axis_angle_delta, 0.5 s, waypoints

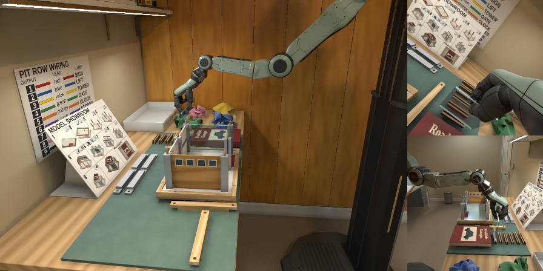R 794 -154 172, -5 0 -100, 100 -7 -5, 0, tips 20 48 148, 30 66 150, 8 65 150, -13 50 69. Base. Camera 575 1248 581, 9 -93 -36, -100 -8 -3

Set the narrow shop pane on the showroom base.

position: 0.0 0.0 1.3; rotation: 0.22 -0.88 0.43 0.4; gripper: 0.0; thumb: 0.3 2.3 -1.0; index: -0.2 -1.2 -0.5; middle: -0.1 -1.2 -0.6; ring: -0.1 0.2 -0.2
base: 0.0 0.0 0.0
